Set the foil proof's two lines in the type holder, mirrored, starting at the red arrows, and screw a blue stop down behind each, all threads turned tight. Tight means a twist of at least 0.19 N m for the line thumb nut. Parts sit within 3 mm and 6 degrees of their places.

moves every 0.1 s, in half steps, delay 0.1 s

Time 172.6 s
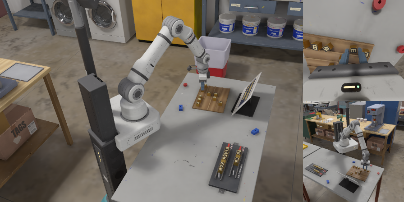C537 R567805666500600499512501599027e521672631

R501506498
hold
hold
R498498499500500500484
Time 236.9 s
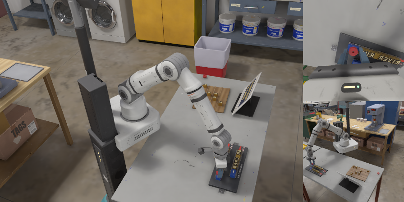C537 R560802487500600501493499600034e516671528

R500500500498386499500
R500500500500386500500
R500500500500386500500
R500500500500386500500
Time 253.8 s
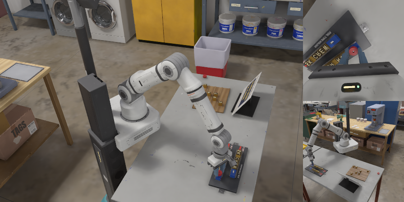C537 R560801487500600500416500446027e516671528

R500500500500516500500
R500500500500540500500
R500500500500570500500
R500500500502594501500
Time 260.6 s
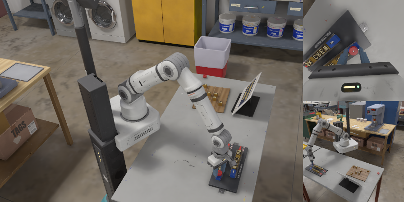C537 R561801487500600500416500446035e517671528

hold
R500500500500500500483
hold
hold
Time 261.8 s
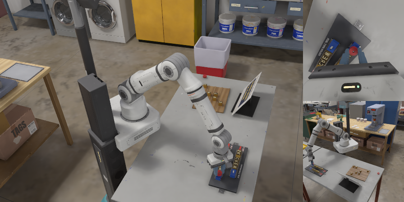C537 R560802487500600500403500477026e517671528

R500500500500444500500
hold
hold
hold
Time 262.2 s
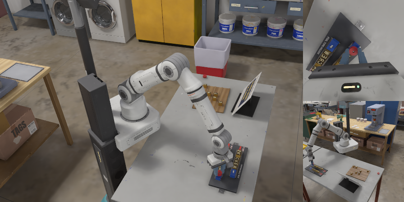C537 R560802487500600500407500463025e517671528

R500500500500502500500
R500500500500504500500
R500500500500508500500
R500500500500510500500
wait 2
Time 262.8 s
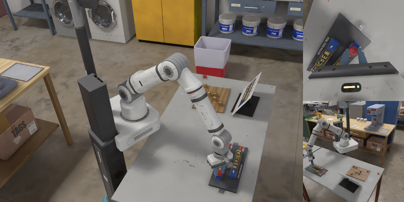C537 R560802487500600500406500466025e517671528

R500500500500504500510
R500500500500504500509
hold
hold
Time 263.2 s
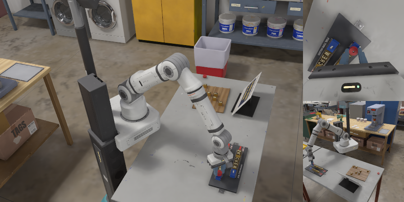C537 R561802487500600500406500467032e517671528

R500498500
R500492500
R499482502500500500506
R499466508
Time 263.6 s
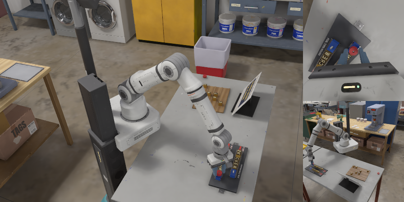C537 R561801487500600500405500468034e517671528

R500452519500498500500
R501454549500496500500
R502466581500496500500
R503482611500494500500
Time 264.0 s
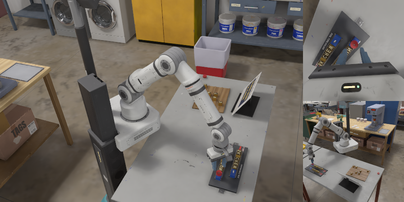C537 R560793492500600500406500467040e514665533

R502492627500494500500
R502498633500492500500
R503500636500492500500
R503502636502492501500
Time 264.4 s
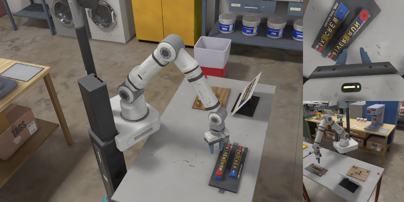C537 R561791516500600499407500463040e514657547

R503500636503494499500
R503500636503494499500
R503500636502492501500
R503500636502492501500
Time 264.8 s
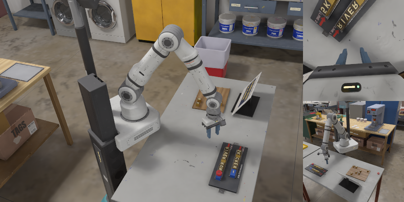C537 R562791544500600500409500458040e515653562

R504500634500492500500
R503500636502494501500
R503500636502492501500
R505500637503492499500
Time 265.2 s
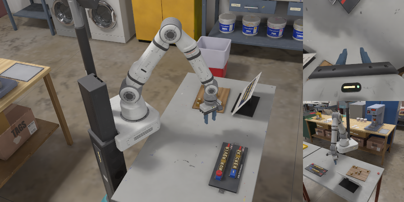C537 R563791572500600499412500453040e516651577

R503500636503492499500
R503500636502494501500
R505500637502494501500
R505500637502492501500
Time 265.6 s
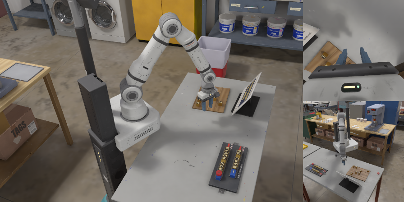C537 R563791600500600500414500449040e516652592

R505500637502492501500
R505500637500492500500
R504500639500494500500
R504498639503494499500
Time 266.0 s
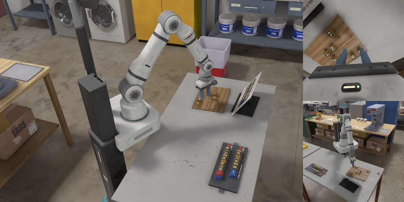C537 R564791628500600499417499444040e516655607

R503498636503492499500
R504500634502492501500
R505500637502492501500
R505500637502494501500
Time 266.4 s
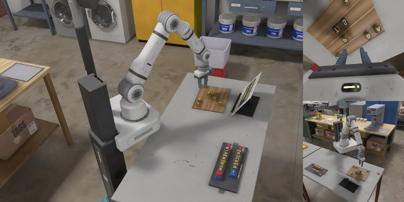C537 R565791656500600499420500440040e515661621

R503498636502494501500
R503500636500492500500
R503500636501492498500
R502500632503492499500
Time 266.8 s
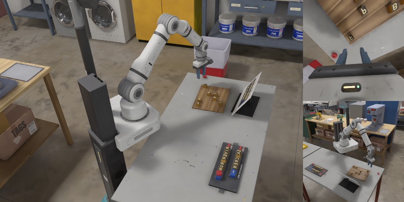C537 R566791684500600499423499436040e515671636

R503498623502494501500
R502500606502494501500
R502504587
R502510558
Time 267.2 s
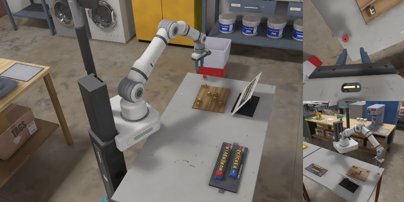C537 R567791710500600500426500432040e515685648

R501516534500498500500
R501520515
R500520506
R500516500
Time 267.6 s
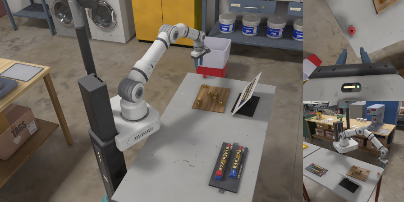C537 R567794719500600499428499431040e515693653

R500508500
hold
hold
hold
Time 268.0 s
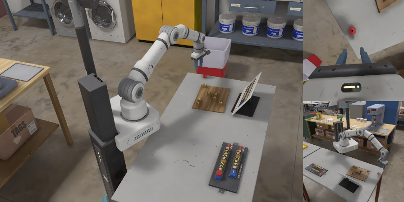C537 R567796719500600500427500431040e516695654

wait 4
R504500493
R511500487
R523500474
R533504465
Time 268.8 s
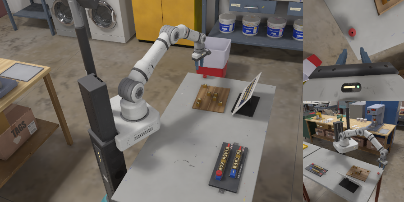C537 R569796717500600500427500431040e516694653

R536518461
R533534465
R523546476
R513548485
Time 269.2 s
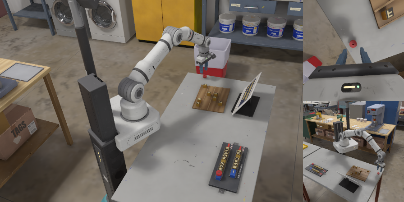C537 R576801710500600500427500431040e520695650

R504542495
R501532498
R500520500
R500510500
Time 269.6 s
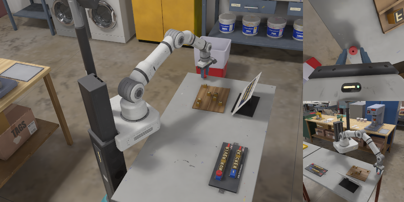C537 R577809708500600500427499431040e523700651

hold
hold
R500500500500500500477
hold
hold
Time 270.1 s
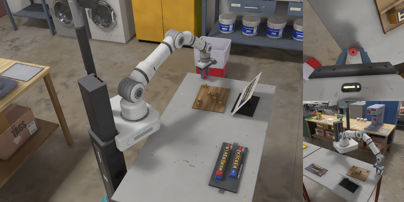C537 R577810708500600500427500431040e523701651

hold
hold
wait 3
R500492500
R499480497
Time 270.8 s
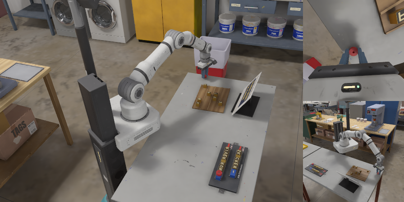C537 R577810708500600500427500431026e523701651

R499454483
R499430464
R500416430
R502420399500502500500
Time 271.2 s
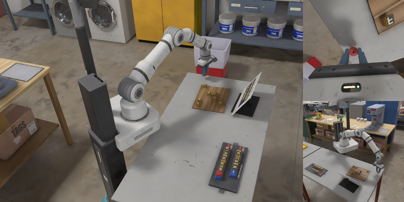C537 R577802705500600500428500431026e522693648

R503438379
R501458370500502500500
R502480368
R503492366
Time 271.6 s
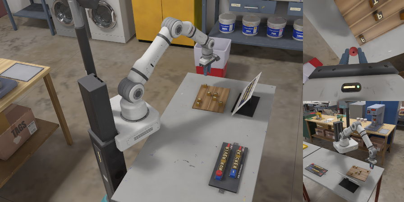C537 R577789682500600501427501432026e520674633

R503500366497502501500
R502500368
R502500368498502499500
R502500368
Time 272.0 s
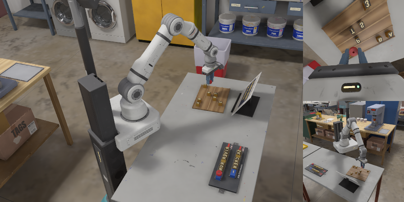C537 R577788655500600500426500433026e520664619

R502500368500502500500
R502500368
R502500368498502499500
R502498368498502499500
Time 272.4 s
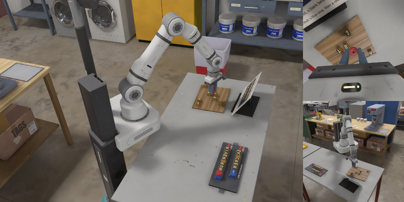C537 R577788627500600501425501434026e520658605

R502500368
R504500368498502499500
R502500368497502501500
R502498368
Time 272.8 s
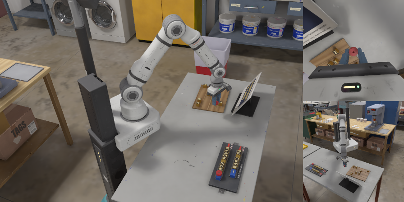C537 R577788600501600501424501435026e520655591

R503500366500502500500
R503500366
R502500368498502499500
R504500368
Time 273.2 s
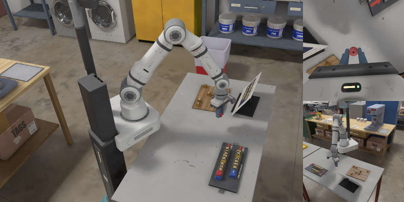C537 R578788573500600501424501435026e521655577

R504500368497502501500
R504500368
R502498368498502499500
R502498368
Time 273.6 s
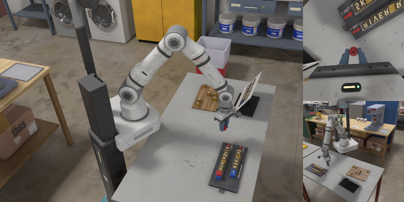C537 R578788546500600501423500436026e521657563

R502500368500502500500
R504500368
R503500370498502499500
R501500376498502499500
